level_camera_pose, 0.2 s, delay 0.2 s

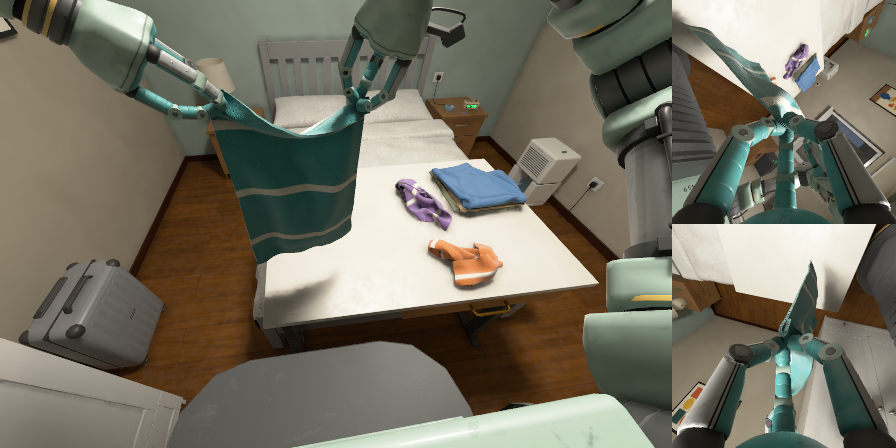R 37 161 420, -31 91 29, -35 18 -92, 0, tips 0 -6 146, 9 7 147, -6 2 146. L -184 160 385, 60 72 36, -15 -34 93, 0, tips 0 7 148, -2 -7 143, -8 -2 147. Base. Head -8 48. Camera 1540, 0 74 67, 100 0 0
R509540355469591529465518408000t500500500i500500500m500500500 L454540346560572536485466593000t500500500i500500500m500500500 B500500500 E500500

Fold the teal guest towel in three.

R510540355469591529465518408037t500527480i466479469m532483470 L455540346560572536485466593040t500469478i476521474m535517468
